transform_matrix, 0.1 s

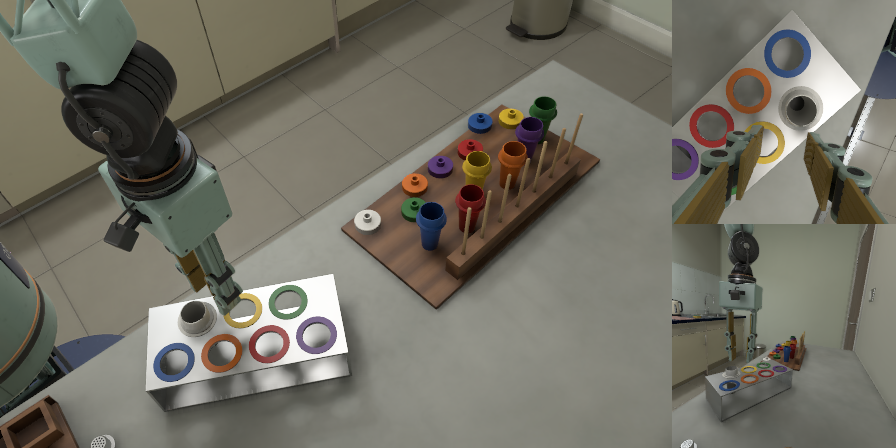R 322 -410 945, 0 0 -100, -5 100 0, 49. Base. Camera 174 -884 1633, 39 48 -79, 70 -71 -9
matrix: -0.999 -0.051 -0.002 0.322 -0.051 0.999 0.000 -0.410 0.002 0.000 -1.000 0.945; gripper: 0.049
base: 0.000 0.000 0.000

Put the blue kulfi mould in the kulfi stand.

matrix: -0.992 -0.126 0.002 0.374 -0.126 0.992 0.001 -0.429 -0.002 0.001 -1.000 0.946; gripper: 0.055
